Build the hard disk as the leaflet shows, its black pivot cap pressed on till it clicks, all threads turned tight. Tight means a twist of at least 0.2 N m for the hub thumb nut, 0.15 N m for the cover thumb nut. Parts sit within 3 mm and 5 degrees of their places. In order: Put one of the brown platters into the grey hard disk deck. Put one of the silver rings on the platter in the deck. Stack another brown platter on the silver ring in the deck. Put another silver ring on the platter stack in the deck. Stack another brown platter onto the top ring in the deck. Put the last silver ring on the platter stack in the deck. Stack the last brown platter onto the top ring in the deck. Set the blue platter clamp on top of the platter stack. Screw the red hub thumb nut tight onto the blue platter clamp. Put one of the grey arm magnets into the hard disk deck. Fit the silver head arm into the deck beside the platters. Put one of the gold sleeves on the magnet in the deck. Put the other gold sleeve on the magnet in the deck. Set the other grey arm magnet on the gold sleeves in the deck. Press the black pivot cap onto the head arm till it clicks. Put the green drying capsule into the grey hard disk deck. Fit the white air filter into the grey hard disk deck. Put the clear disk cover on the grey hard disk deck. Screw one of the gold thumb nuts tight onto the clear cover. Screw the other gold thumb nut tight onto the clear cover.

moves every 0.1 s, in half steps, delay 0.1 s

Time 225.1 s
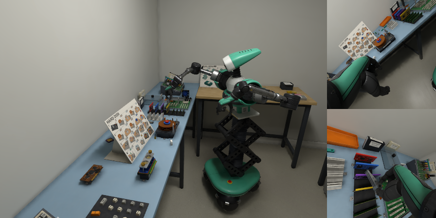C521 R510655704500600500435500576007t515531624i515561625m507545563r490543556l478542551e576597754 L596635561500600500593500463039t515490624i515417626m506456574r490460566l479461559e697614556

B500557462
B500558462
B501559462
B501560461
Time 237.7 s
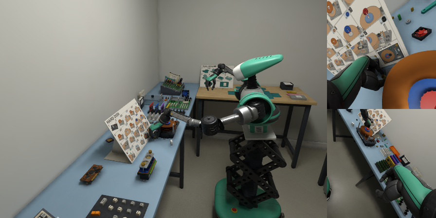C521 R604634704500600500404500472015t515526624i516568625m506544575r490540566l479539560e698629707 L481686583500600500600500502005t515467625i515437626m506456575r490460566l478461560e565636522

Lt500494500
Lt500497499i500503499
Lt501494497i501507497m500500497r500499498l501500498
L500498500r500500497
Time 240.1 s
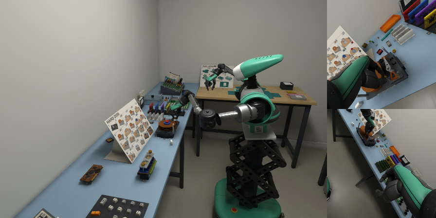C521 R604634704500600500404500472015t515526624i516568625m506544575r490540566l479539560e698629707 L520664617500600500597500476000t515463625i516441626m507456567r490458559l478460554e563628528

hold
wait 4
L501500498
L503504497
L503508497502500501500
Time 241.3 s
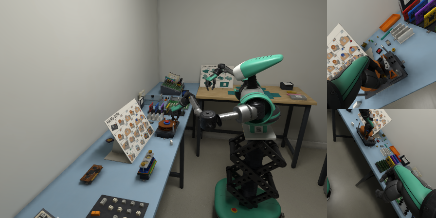C521 R604634704500600500404500472015t515526624i516568625m506544575r490540566l479539560e698629707 L521666617500600501597501476000t515463625i516441626m507456567r490458559l478460554e563629527

L500504500
L502506501
L500508500
L500508500t500494498i501507498
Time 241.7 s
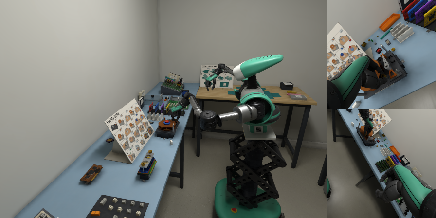C521 R604634704500600500404500472015t515526624i516568625m506544575r490540566l479539560e698629707 L521667617500600501597500476000t515463625i516441626m507456567r490458559l478460554e564630527

L500508500r500500501
L500510500m500500501
L500510500l500500501
L500510500
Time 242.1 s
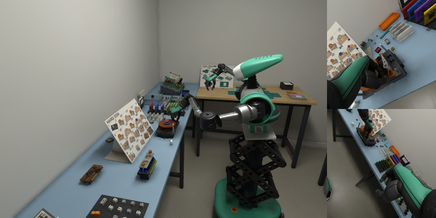C521 R604634704500600500404500472015t515526624i516568625m506544575r490540566l479539560e698629707 L521669617500600501597500476001t515464625i516441626m507456567r490459560l478460554e564631527

L500510500
L501510498
L501508498
L500510500
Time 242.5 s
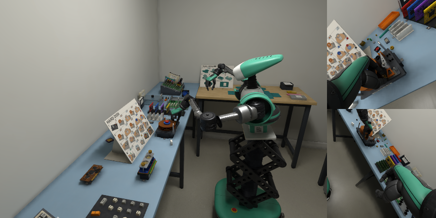C521 R604634704500600500404500472015t515526624i516568625m506544575r490540566l479539560e698629707 L521672617500600501597501476001t515464625i516441626m507456568r490458560l478460555e564632527

L500510500
L500508500
hold
hold
Lt501495499i501505499
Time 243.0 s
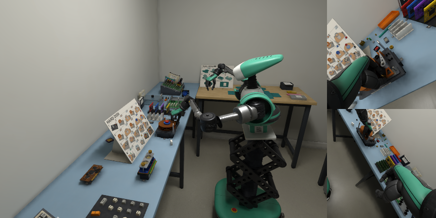C521 R604634704500600500404500472015t515526624i516568625m506544575r490540566l479539560e698629707 L521673617500600501597501476000t515464625i516441626m507456568r490458560l478460555e564633527

R500500500 Lt500498500i500502500
Lt500501500i500499500
Lt500501500
Lt500502499i500498499
Lt500503500i500497500
Lt500506500i499495500m500500501r500500501l500500501
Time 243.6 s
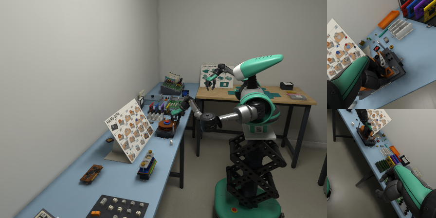C521 R604634704500600500404500472015t515526624i516568625m506544575r490540566l479539560e698629707 L521673617500600501597501476003t515466625i516440626m507456568r490458560l478460555e564633527

Lt500505500i499495500m500500502r500500502l500500502
Li499498499r500500503
Lt500500499i500501500m500500502
Li500502500m500500502r500500502l500500502
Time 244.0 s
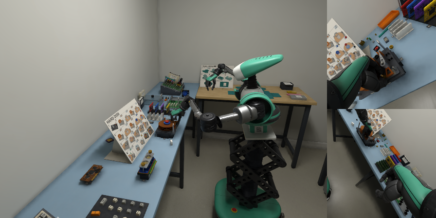C521 R604634704500600500404500472015t515526624i516568625m506544575r490540566l479539560e698629707 L521673617500600501597500476010t515471625i515435626m507456570r490459562l478460556e564633527

L501496498t500499500r500500502
L501490498t500499500m499500502l501500501
L500472500m499500502l501500501
L499452498r500501501l501501501
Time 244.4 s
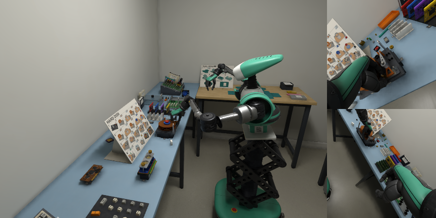C521 R604634704500600500404500472015t515526624i516568625m506544575r490540566l479539560e698629707 L521673617500600501597501476009t515470624i515437626m507456572r490459564l478460558e564633526

L496434478500496500500m500500502
L491426452500492500500r500501501e501464467
L485432423501488498500e507466446
L480440403501486498500e513474433
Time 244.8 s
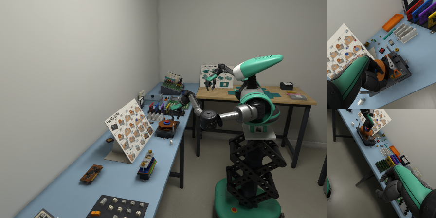C521 R604634704500600500404500472015t515526624i516568625m506544575r490540566l479539560e698629707 L520660612500600501598501479008t515469624i515437626m506456574r490459565l479461559e564627523

L479452392498486499500e522482425
L478462388498486499500e526484424
L477470385498486499500
L478478383500486500500
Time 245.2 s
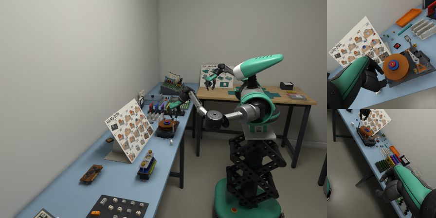C521 R604634704500600500404500472015t515526624i516568625m506544575r490540566l479539560e698629707 L515649589500600501599501489008t515469624i515437626m506456574r490460566l479461559e568623508

L478480383500488500500
L478486383499488498500
L478492383499486498500
L476498383498486499500e547494445
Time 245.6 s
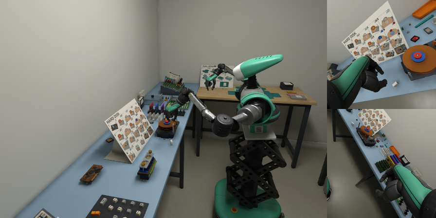C521 R604634704500600500404500472015t515526624i516568625m506544575r490540566l479539560e698629707 L511645564500600501600500498008t515469624i515437626m506456574r490460566l479461559e577622492

L478504383500486500500e551492446
L480510390500486500500e546494455
L485520415498490499500
L489522443498492499500
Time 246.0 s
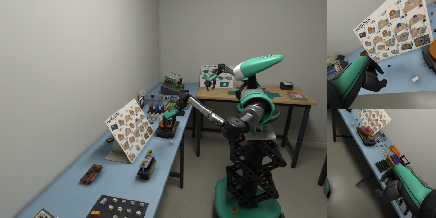C521 R604634704500600500404500472015t515526624i516568625m506544575r490540566l479539560e698629707 L506646540500600501600500509008t515469624i515437626m506456574r490460566l479461559e587621481

L494516471
hold
hold
hold
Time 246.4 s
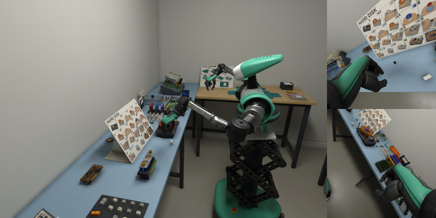C521 R604634704500600500404500472015t515526624i516568625m506544575r490540566l479539560e698629707 L504649532501600500599499512008t515469624i515437626m506456574r490460566l479461559e590621479

hold
hold
B504496493
B511490481
B519482467
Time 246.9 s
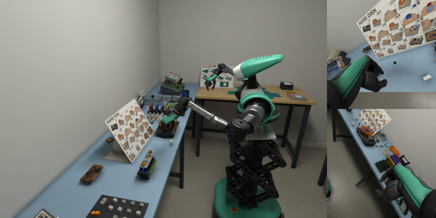C521 R605634704500600500404500472015t515526624i516568625m506544575r490540566l479539560e698629707 L504649533500600500599500512008t515469624i515437626m506456574r490460566l479461559e589621480

B525475455
B530469445
B534465437
B537462432
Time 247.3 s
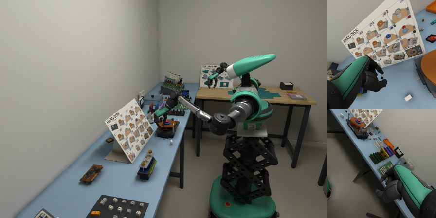C521 R612634723500600500401500485015t515526624i516568625m506544575r490540566l479539560e706629714 L491649566501600500600499499008t515469624i515437626m506456574r490460566l479461559e569621502

B538461429
B538461429
B536463432
B533466439
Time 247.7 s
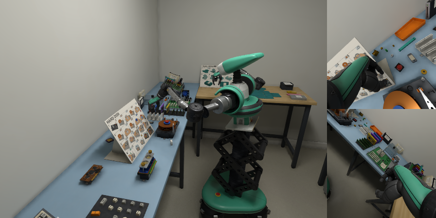C521 R631634751500600500400500506015t515526624i516568625m506544575r490540566l479539560e720629722 L479649622501600500598499478008t515469624i515437626m506456574r490460566l479461559e543621543

B529471447
B523477458
L500498494502500501500 B516485470
B509492484
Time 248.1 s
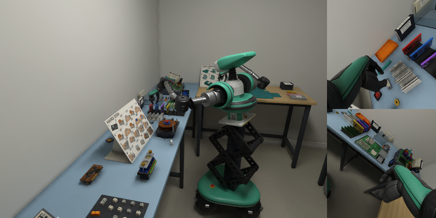C521 R649635770500600500402500522015t515526624i516568625m506544575r490540566l479539560e733629727 L479649667501600499593499463008t515469624i515437626m506456574r490460566l479461559e528621579

hold
L500500492
hold
hold
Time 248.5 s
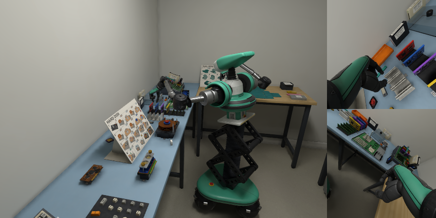C521 R653634772500600500403500524015t515526624i516568625m506544575r490540566l479539560e735629727 L479649674500600500592500460008t515469624i515437626m506456574r490460566l479461559e527621585

hold
hold
hold
hold
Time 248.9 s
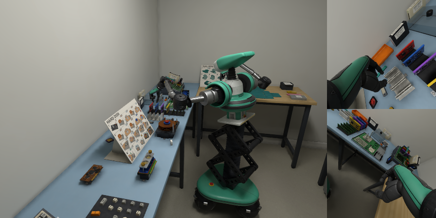C521 R653634772500600500403500524015t515526624i516568625m506544575r490540566l479539560e735629727 L480649674500600500592500460008t515469624i515437626m506456574r490460566l479461559e527621584

L481510488500498500500t500503500i500497500
L457522477500496500500
L431532465500494500500t500503500
L413536456500492500500m500501500
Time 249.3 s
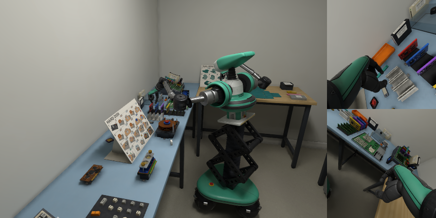C521 R653634772500600500403500524015t515526624i516568625m506544575r490540566l479539560e735629727 L475651672501600500592500462011t515471624i515435626m506456574r490460566l479461559e527622584

L404540449500492500500
L400540448499492502500
L400542450499490502500
L402544451499490502500
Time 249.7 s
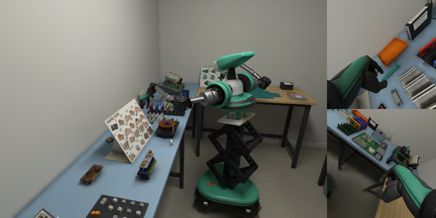C521 R653634772500600500403500524015t515526624i516568625m506544575r490540566l479539560e735629727 L455660662501600500594499467012t515472624i515434626m506457574r490460566l479461559e527624584

L406546452501490502500
L411550454501492502500e489510537
L431550465499492502500e491508539
L452544478
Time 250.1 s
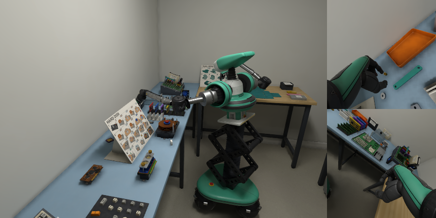C521 R653634772500600500403500524015t515526624i516568625m506544575r490540566l479539560e735629727 L435670651501600501596499473012t515472624i515434626m506457574r490460566l479461559e525627591

L478532489499496502500
L495518496
hold
L500500500
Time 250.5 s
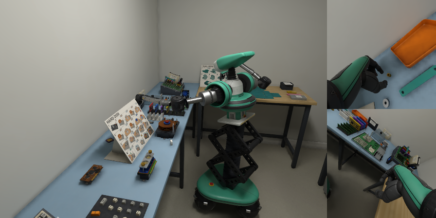C521 R653634772500600500403500524015t515526624i516568625m506544575r490540566l479539560e735629727 L429677648501600500597499476012t515472624i515434626m506457574r490460566l479461559e524628596

hold
hold
hold
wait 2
L493512508
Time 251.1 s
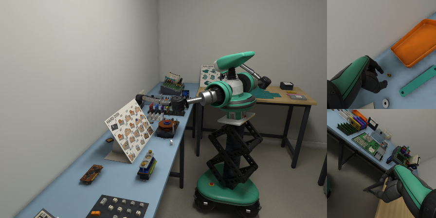C521 R653634772500600500403500524015t515526624i516568625m506544575r490540566l479539560e735629727 L429677648500600500597500476012t515472624i515434626m506457574r490460566l479461559e524628596

L487524515499502502500
L488532513
L492532506
L496526501
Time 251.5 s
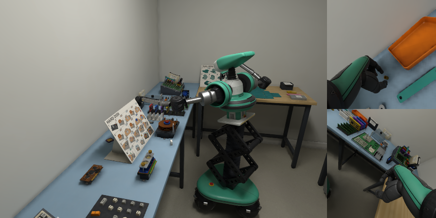C521 R653634772500600500403500524015t515526624i516568625m506544575r490540566l479539560e735629727 L427683651500600500597500476012t515472624i515434626m506457574r490460566l479461559e523630600

L498516499
L500508500
hold
hold
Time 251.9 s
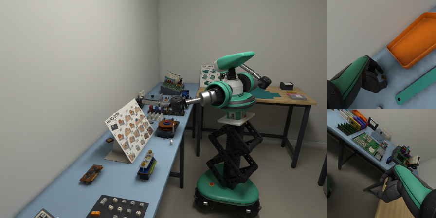C521 R653634772500600500403500524015t515526624i516568625m506544575r490540566l479539560e735629727 L426686651500600500597500476012t515472624i515434626m506457574r490460566l479461559e523632602

hold
Lt500497500i500503500
Lt500495500i500506500
hold
Lt500496500i500506500
Lt500496500i501506500
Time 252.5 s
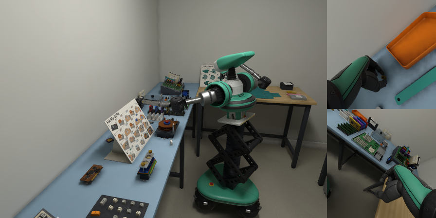C521 R653634772500600500403500524015t515526624i516568625m506544575r490540566l479539560e735629727 L426686651500600500597500476006t515469624i515439626m506457574r490460566l479461559e523632602

Lt500496500i501506500
Lt500499500i500503499
Lt501495498i501506497m500500498r500500499l500500499
L500498500t501494498m500500497r500500497l500500497
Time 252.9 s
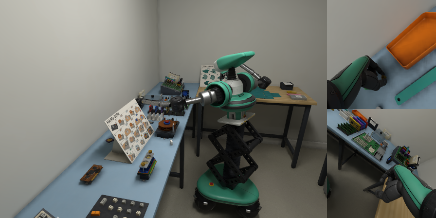C521 R653634772500600500403500524015t515526624i516568625m506544575r490540566l479539560e735629727 L426686651499600500597500476002t515467625i516443626m506457574r490460566l479461559e523632602

L500488500t501492498i501507498m500500497
L504472499m500500497r500500497
L519456499m500500497r500500497l501499498
L540444497t501494498m500500497l501499498
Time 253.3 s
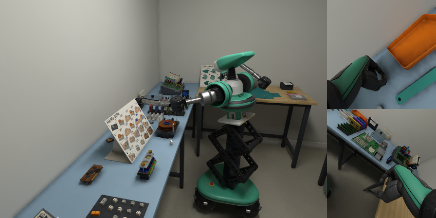C521 R652634772500600500403500524015t515526624i516568625m506544575r490540566l479539560e735629727 L427683651499600500597500476001t515466624i516443626m506457571r490460563l478461556e523631601

L568434497500504500500
L587432494501514498500m500500497r500499498l500500498
L592436491501538498500
L588444492501564496500
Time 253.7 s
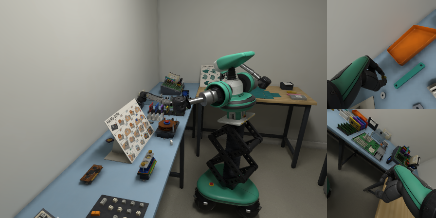C521 R653634772500600500403500524015t515526624i516568625m506544575r490540566l479539560e735629727 L439670650499600500596501472002t515467624i516444626m506456568r490460560l479460554e526626586

L579454492499578496500
L573460492499580496500
L572464490501580498500
L572466488501582498500
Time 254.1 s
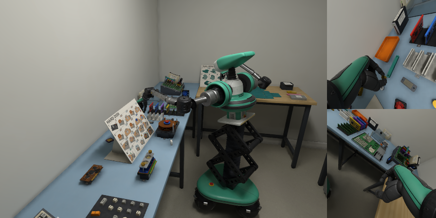C521 R653634772500600500403500524015t515526624i516568625m506544575r490540566l479539560e735629727 L457660648499600499570500428002t515467624i516444626m506456566r490459559l479460553e533621572

L574470488501582496500
L575474486501580496500
L575476484501580496500
L575480484501582496500
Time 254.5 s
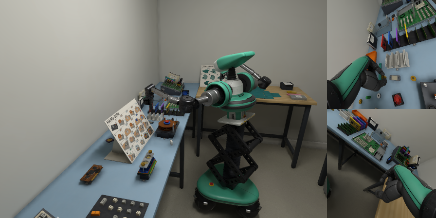C521 R653634772500600500403500524015t515526624i516568625m506544575r490540566l479539560e735629727 L473654646499600499518499402002t515467624i516444626m506456566r490459559l479460553e536619567

L576484482501582496500
L576490480501580498500
L577496479501580498500
L578500477501580496500
